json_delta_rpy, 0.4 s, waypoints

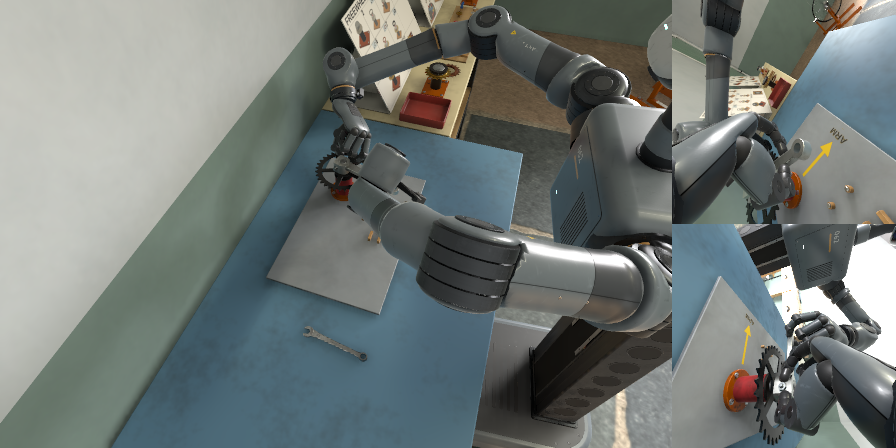R 580 -160 940, 25 57 -78, -79 59 18, 4, tips 15 30 107, 25 56 109, 6 45 63, -14 43 56. L 488 -105 940, 32 -14 -94, 19 98 -8, 4, tips 17 -31 107, 25 -59 109, 6 -45 63, -14 -43 56. Camera 403 590 1682, 16 -59 -79, -97 -23 -3

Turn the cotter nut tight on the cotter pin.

{"right": {"position": {"x": 0.6, "y": -0.3, "z": 0.4}, "rotation": {"roll": -7.2, "pitch": -15.7, "yaw": 1.0}, "thumb": {"thumb_x": 0.0, "thumb_y": 1.4, "thumb_z": 0.0}, "index": {"index_x": -0.1, "index_y": 1.2, "index_z": 0.5}, "middle": {"middle_x": 0.0, "middle_y": 0.0, "middle_z": -0.1}, "ring": {"ring_x": 0.1, "ring_y": 0.0, "ring_z": 0.2}}, "left": {"position": {"x": 0.9, "y": 0.7, "z": -1.3}, "rotation": {"roll": 0.0, "pitch": 0.0, "yaw": 0.1}, "grip": 0.00, "thumb": {"thumb_x": 2.4, "thumb_y": -9.1, "thumb_z": -3.2}, "index": {"index_x": -1.0, "index_y": 11.0, "index_z": -6.0}, "middle": {"middle_x": 0.0, "middle_y": 0.0, "middle_z": -0.1}, "ring": {"ring_x": 0.1, "ring_y": 0.0, "ring_z": -0.1}}}
